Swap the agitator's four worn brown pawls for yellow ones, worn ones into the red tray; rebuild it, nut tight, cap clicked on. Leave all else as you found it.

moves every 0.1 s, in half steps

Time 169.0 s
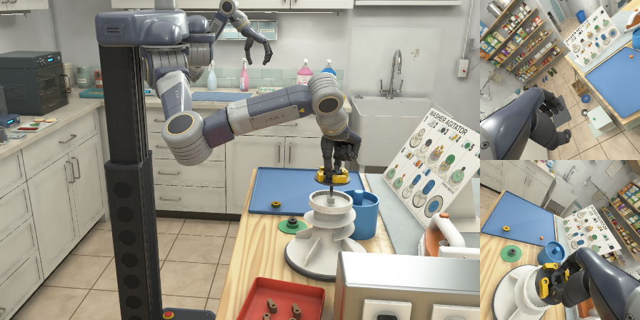C520 R557599502500600500557500582016t515526624i515568625m506545563r490543556l478541551e472570478 L517558696500600500401500511040t515481624i521426625m504425625r488425622l473423609e449569719

R498544500
R498546500
R498534500
R496522500
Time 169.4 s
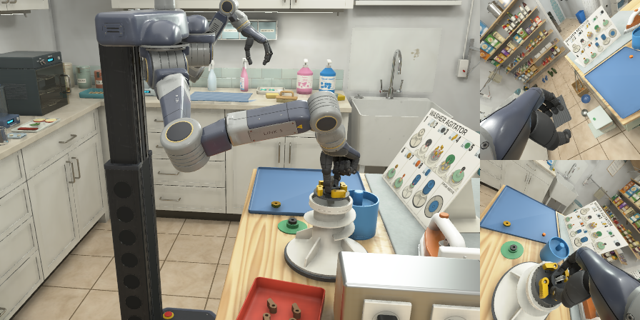C520 R557608502500600500557500582016t515526624i515568625m506545563r490543556l478541551e471575479 L517558696500600500401500511040t515481624i521426625m504425625r488425622l473423609e449569719

R496514500
R498510500
R498506500
hold
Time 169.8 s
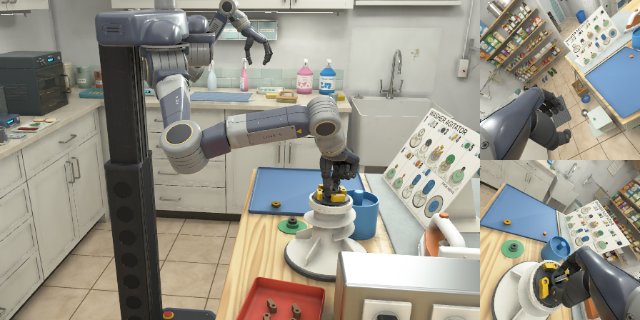C520 R557610502500600500557500582016t515526624i515568625m506545562r490543556l478541551e470576480 L517558696500600500401500511040t515481624i521426625m504425625r488425622l473423609e449569719

hold
R498506500
R498512500
R496516500
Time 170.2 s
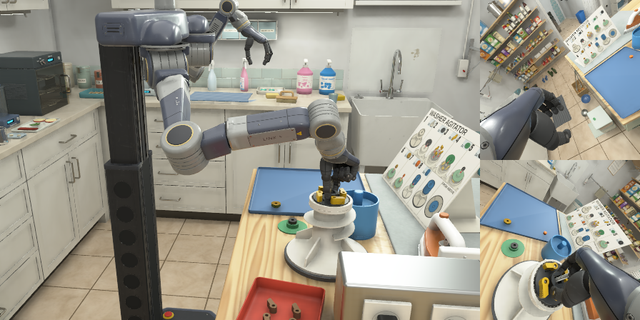C520 R557612502500600500557500582016t515526624i515568625m506545562r490543556l478541551e470577480 L517558696500600500401500511040t515481624i521426625m504425625r488425622l473423609e449569719

R496514500
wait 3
Rt501510498i502489498
Rt500503499i500496499
Rt500499500i500501500
Rt500498500i500502500
Rt500497500i500503500
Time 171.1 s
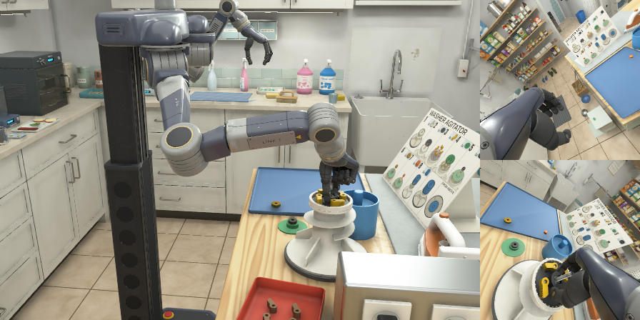C520 R557614502500600500557500582019t515524624i515570626m506545563r490543556l478541551e470578481 L517558696500600500401500511040t515481624i521426625m504425625r488425622l473423609e449569719

Rt500496500i500504500
Rt500495500i500505500m500499505r500498504l500499502
Rm500499506r500499504l500498505
Ri500504500m500499511r500498507l500499504
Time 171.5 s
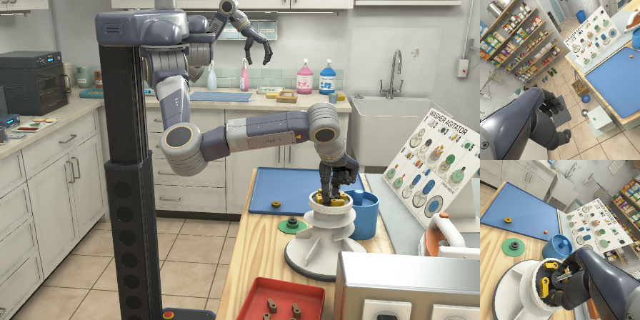C520 R556613502500600500557500582025t515519624i515574625m506543567r490541559l478540554e470578481 L517558696500600500401500511040t515481624i521426625m504425625r488425622l473423609e449569719

Ri500503500m500500510r500499505
Ri500503500m500502509r500500504l501500502
Rm500502507r500500502
Ri500503500r500500502l500500502
